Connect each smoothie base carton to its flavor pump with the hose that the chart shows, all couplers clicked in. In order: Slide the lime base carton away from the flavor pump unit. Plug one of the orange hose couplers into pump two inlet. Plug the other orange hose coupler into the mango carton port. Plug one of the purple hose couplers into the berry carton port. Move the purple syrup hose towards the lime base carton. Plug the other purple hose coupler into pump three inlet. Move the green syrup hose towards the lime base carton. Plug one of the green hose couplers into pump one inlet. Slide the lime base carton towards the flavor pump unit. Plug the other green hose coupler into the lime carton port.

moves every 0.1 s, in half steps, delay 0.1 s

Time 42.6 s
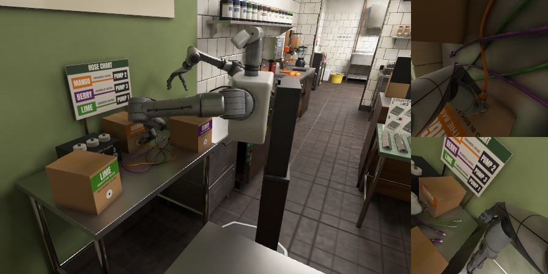C524 R457591652500600500404500529104t509490633i525612635m507613635r489613631e557564680 L405664594426567511445450434006t516466635i517436636m507451568r489454560e435579494

Lt505464485
L487498502t504464485
L496500499t504464485
L500500497t504464485
Lt504464485
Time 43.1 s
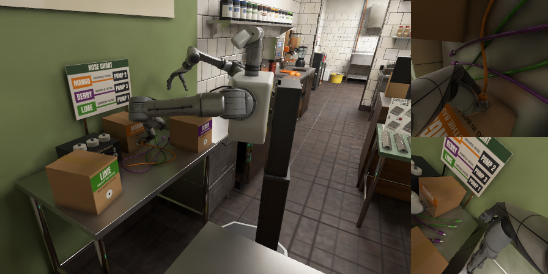C524 R456591652500600500404500529104t509490633i525612635m507613635r489613631e556565680 L404663594426567511445450434006t516466635i517436636m507451568r489454560e435579495

Lt505464485
Lt505464485
Lt505464485
L500500497t505464485
L504500496t505464485
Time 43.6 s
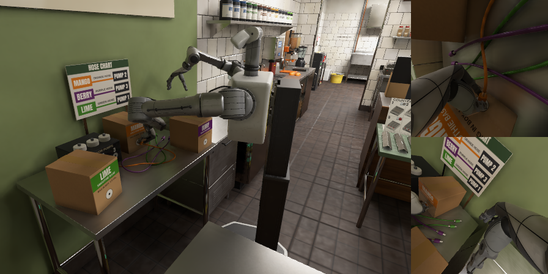C524 R456592652500600500404500529104t509490633i525612635m507613635r489613631e557564680 L404663594426567511445450434006t516466635i517436636m507451568r489454560e435579495

L507500495t505464485
Lt504466486i506532485
Lt504465485i506533484
Lt505463484i507534483
Lt505463484
Lt502479493i503520492
L504500496t500498500i500502500
L501500496t500501500i500499500
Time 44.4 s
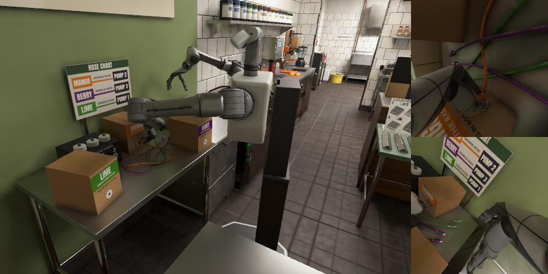C524 R456592652500600500404500529104t509490633i525612635m507613635r489613631e557564680 L404664594426566511445450434007t516466635i517436636m507451568r489454560e435580494

hold
L508490494t500500499i500500499
L528468493i500499500
L541440481504498490500t499504499i500497499e489452474
L544418456505494473500t499506500i500493499m500502504r500502505
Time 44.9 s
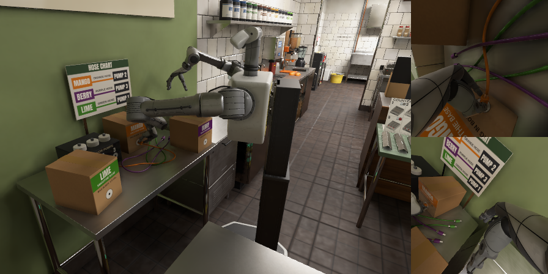C524 R456592652500600500404500529104t509490633i525612635m507613635r489613631e557564680 L408660593426567511444450433010t515468635i517433636m507451568r489454560e434578493

L537410437507490458500t499506500i500492499m500501504
L531410429508490451500t500502500i500495500m500500506r500501506
L527418430508492451500m500500503r500501506
L526426438507494453500m500499505r500501506
L524440449505496461500m500500502
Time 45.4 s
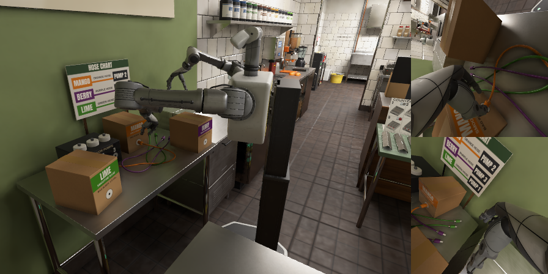C524 R456592652500600500404500529104t509490633i525612635m507613635r489613631e557564680 L417640578453587513436477427018t515473634i517425636m507452574r489456568e431559475

L518454462503498470500m500500502r500500502
L513468474503500479500m500500502
L506482484501500487500
Lm500500502
Lm500500502
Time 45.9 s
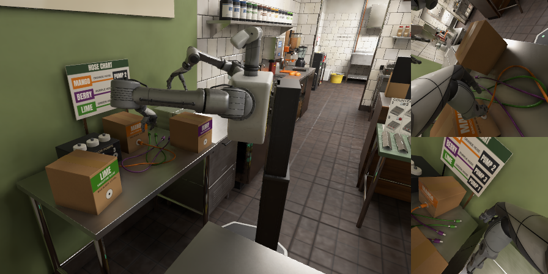C524 R456592652500600500404500529104t509490633i525612635m507613635r489613631e557564680 L421631571471595515434492426018t515473634i517425636m507452578r489456571e432555464

hold
Lm500501501
Lm499501501
R501494496 L503496497
R501484496e493492499 L503484497e500486503
R503468497e494476500 L503468497e499472504
